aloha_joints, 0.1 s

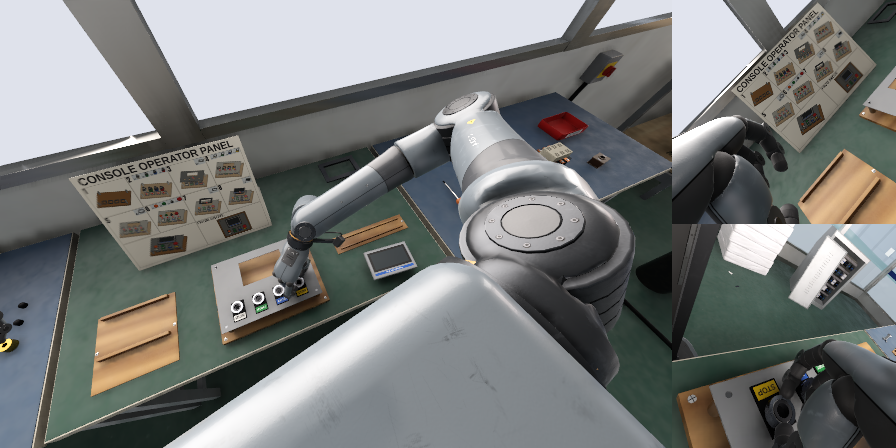R joints 59 58 -94 116 98 -36 -61, 361 -73 57, 0 0 -100, -40 92 1, 11, tips 15 28 107, 26 66 109, 6 44 69, -13 40 61. L joints 49 129 -72 138 109 -22 -9, 419 393 291, 0 0 -100, -91 42 0, 19, tips 18 -21 108, 26 -70 109, 6 -44 75, -13 -40 67. Torso joints 824. Base. Head -33 57. Camera 108 -38 715, 45 -29 -84, -54 -84 0
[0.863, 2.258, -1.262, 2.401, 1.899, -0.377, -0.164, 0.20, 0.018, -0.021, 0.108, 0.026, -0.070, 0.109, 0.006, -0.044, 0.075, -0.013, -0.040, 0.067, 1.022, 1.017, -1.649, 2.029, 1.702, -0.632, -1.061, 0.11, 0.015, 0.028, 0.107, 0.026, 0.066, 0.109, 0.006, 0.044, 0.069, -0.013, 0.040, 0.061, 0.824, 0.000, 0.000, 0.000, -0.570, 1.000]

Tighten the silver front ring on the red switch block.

[0.858, 2.258, -1.257, 2.405, 1.885, -0.375, -0.148, 0.20, 0.018, -0.022, 0.108, 0.026, -0.070, 0.109, 0.006, -0.044, 0.074, -0.013, -0.040, 0.067, 0.928, 1.109, -1.682, 2.133, 1.259, -0.428, -0.498, 0.00, 0.019, 0.043, 0.101, 0.024, 0.049, 0.101, 0.006, 0.044, 0.066, -0.013, 0.040, 0.059, 0.824, 0.000, 0.000, 0.000, -0.569, 1.000]
